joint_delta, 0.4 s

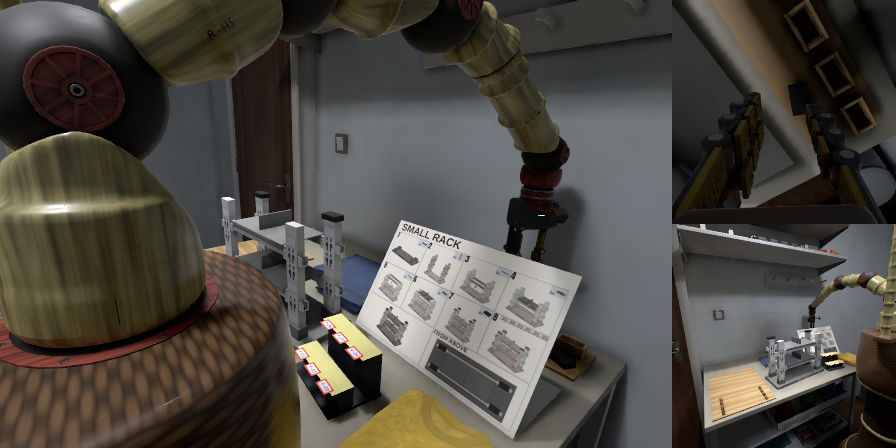R joints 2 56 22 47 0 55 -62, 809 -23 179, -1 0 -100, 86 -50 -1, 39. Torso joints 422. Base. Camera 40 -359 514, 55 78 -29, 82 -58 1

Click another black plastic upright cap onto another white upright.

R526585498453498457401500 B500500500
